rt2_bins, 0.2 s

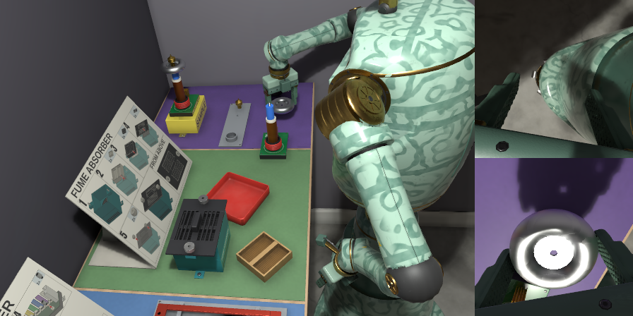R 429 -235 899, 1 0 -100, -62 -79 0, 84. L 95 209 671, 37 -21 -91, -51 -86 -1, 71. Base. Camera -147 921 1750, 44 -64 -64, -87 -47 -13

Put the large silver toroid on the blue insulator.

0 118 146 157 128 128 128 82 128 128 128 128 128 128 90 128 128 128
